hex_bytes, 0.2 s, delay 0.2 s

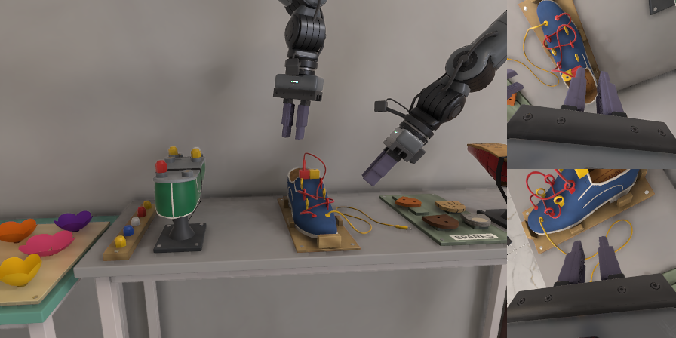R 259 205 730, -61 79 10, 23 5 97, 24. L 86 104 743, -11 99 -4, -87 -8 48, 20. Base. Camera 311, 0 24 97, 100 2 0

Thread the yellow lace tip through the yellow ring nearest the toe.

71E7927E276F5AD8BBBF48758297FC7A0846A85C8E800800800
